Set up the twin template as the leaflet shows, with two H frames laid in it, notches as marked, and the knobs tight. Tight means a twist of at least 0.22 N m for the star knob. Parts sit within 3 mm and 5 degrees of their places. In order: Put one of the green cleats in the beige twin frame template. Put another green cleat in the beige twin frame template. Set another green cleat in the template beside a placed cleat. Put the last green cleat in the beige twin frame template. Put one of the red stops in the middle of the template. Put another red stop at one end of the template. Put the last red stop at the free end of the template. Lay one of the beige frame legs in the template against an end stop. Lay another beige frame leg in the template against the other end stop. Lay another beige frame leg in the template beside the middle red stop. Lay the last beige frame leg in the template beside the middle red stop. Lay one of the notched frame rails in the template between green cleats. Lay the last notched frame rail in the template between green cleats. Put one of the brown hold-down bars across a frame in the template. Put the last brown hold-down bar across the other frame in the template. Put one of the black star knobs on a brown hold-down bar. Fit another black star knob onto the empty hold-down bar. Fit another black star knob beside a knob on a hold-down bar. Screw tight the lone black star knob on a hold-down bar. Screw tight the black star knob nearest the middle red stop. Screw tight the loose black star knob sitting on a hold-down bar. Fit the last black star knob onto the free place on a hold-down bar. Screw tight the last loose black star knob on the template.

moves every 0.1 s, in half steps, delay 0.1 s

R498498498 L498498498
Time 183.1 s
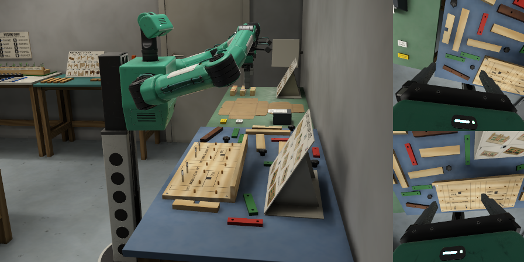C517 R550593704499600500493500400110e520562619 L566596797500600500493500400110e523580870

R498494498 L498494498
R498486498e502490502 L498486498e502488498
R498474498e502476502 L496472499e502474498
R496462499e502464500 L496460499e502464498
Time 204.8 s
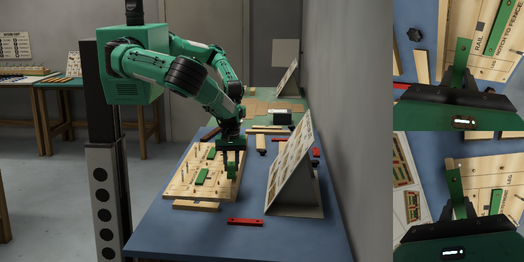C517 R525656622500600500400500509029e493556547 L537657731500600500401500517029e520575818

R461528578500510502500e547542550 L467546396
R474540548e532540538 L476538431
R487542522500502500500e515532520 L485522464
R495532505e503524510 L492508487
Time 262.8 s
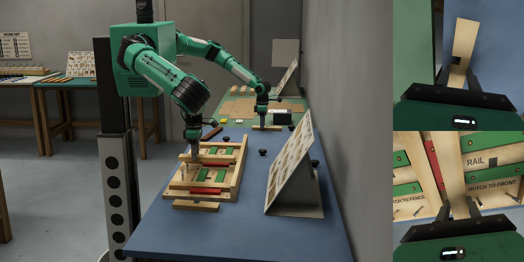C517 R492663670500600500483500401041e493576582 L583674818500600500478500402041e515571862

hold
hold
hold
R500502498
R502504498
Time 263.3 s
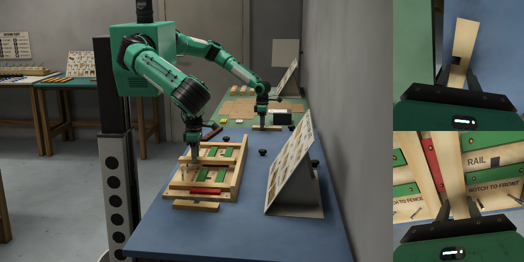C517 R492664669500600500483500401041e493577583 L583674818500600500478500402041e515571862

R502506498
R502508498
R502508498
R502508498
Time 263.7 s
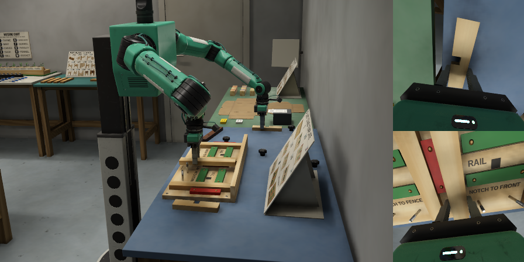C517 R493666669500600500483500401041e493578583 L583674818500600500478500402041e515571862

R502508498
R502508498
R502508500
R502508500
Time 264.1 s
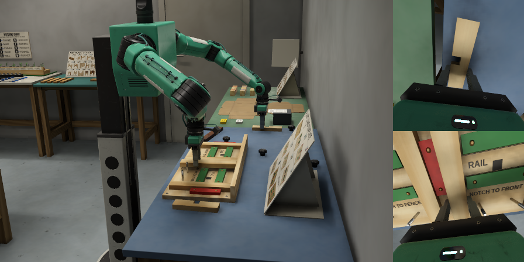C517 R494668669499600500483500401041e493578583 L583674818500600500478500402041e515571862

R502508500
R500508500
R500508500
R500506500
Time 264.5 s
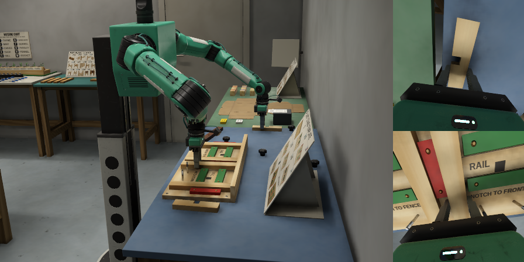C517 R495670669500600500483500401041e493579584 L583674818500600500478500402041e515571862

R498504500500500500515
R498502500500502498511
hold
hold
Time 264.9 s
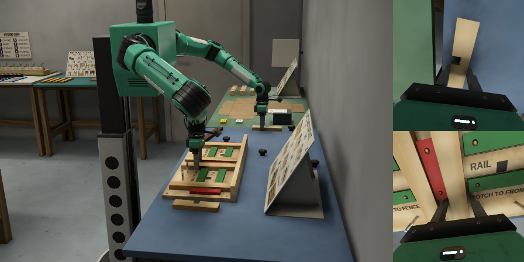C517 R495671669499600500483499402052e493580584 L583674818500600500478500402041e515571862

hold
hold
R498498498 L498490498
R498496498 L497482496
R498490498 L490464487500506500500
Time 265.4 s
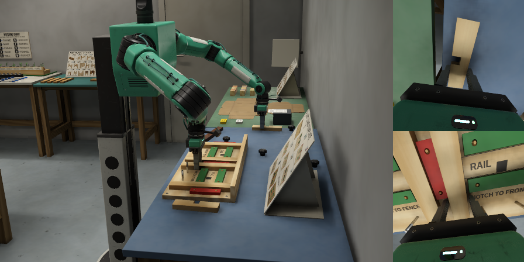C517 R495671669500600500482500402052e493580584 L583673818500600500478500402041e515571862

R498484500 L477448469500514500500
R498482500 L459436437500526502500
R498482498 L443434409501538504500
R497482496 L434436390501546504500e521486489
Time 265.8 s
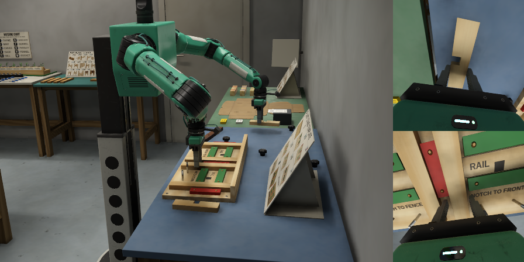C517 R495668670500600499482499402052e493579584 L577663809500600500466500406041e514568864

R497480494502502500506 L429444385501550504500e531490479
R500482484502514500500 L427462381501550504500e540504468
R502486469500532500500 L427480381499550504500e548512457
R501492447500556500500 L427492381499550504500e557518446
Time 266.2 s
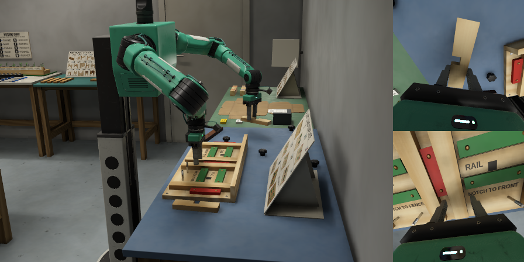C517 R495664667500600500476500403058e491577581 L563653785497600501435499424041e519566861

R500496429500574500500 L427496381499550504500e560524437
R500498417500586500500 L427498381499550504500e562528427
R502498417500588500500 L427498383499550504500e563526418
R504500417500588500500 L429498385497550505500e562526408
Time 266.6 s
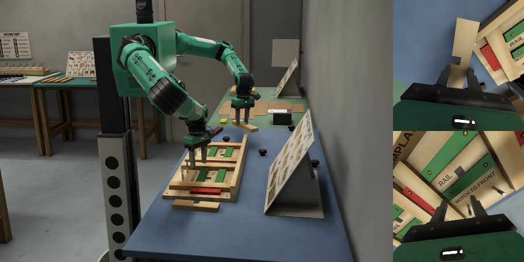C517 R496664653500600500428500430058e475574571 L548653760494600501412496452041e531571848

R504500417500588500500 L431498384497550505500e561524401
R502498417500588500500 L430504387497548505500
R502498417500590498500 L429510385497548505500
R504498417500590498500 L432520388495548505500
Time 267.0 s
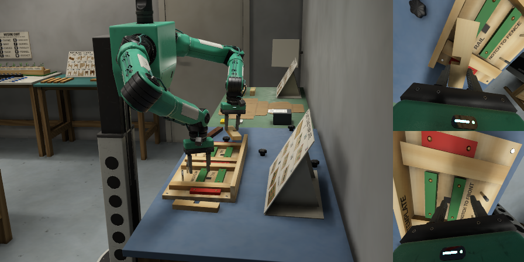C517 R497664635499600500401499488058e457568564 L534654735492600502401492487041e543576827

R503498419500588500500 L437530398494544503500
R503498419500588500500 L453536428496532503500
R503498419500590498500 L472534458496520503500e504522445
R503498421500590498500 L488524484
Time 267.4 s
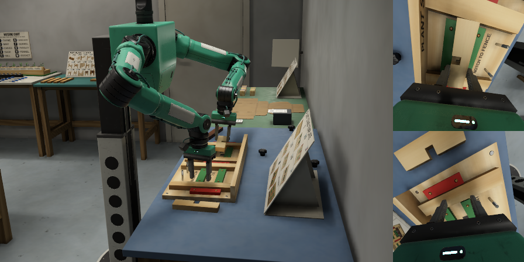C517 R498664617500600501414499551058e442563561 L522660716490599503402489515041e549585804

R503498421500588500500 L496512499
R505500421500588500500
R503504421500588500500 L498500502500500498500
R503508421500586500500
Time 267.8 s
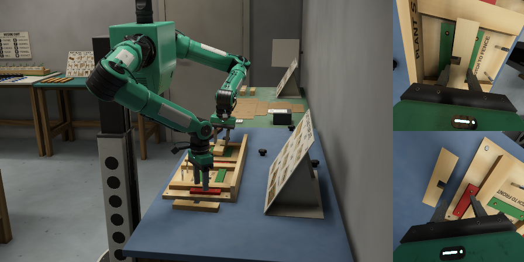C517 R499664600500600501463499593058e432558561 L521663715489599502402489517041e549586802

R504510425500580500500
R504510441498564500500
R500510460498546500500
R499508482500524498500
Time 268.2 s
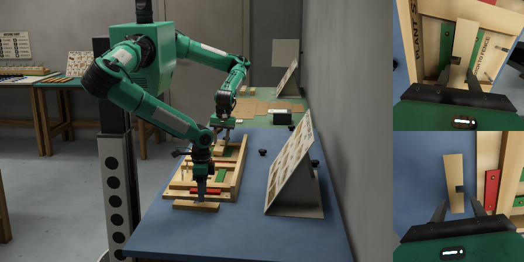C517 R500667585499600501516499599058e429557561 L521663714490599502402490517041e549586801

R499506496500508498500
hold
R498500502
hold
